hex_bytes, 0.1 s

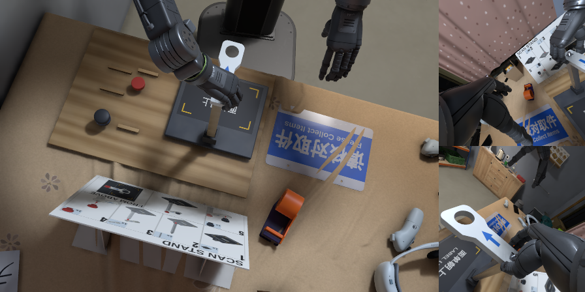R 82 859 395, 2 100 4, 97 -1 -22, 28, tips 12 18 104, 17 59 106, 3 59 105, -11 59 102, -23 54 92. L 287 766 447, 0 100 0, 8 0 100, 81, tips 13 10 103, 18 -89 104, 3 -90 105, -11 -90 102, -24 -88 86. Base. Camera 1164, 9 95 30, 100 -9 0

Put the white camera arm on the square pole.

800800800800800800CEF80077181A80184D80D80283480D7FF81A80080080E8008027FB802800800800000800800800800800800800800800800800800800800800800800800
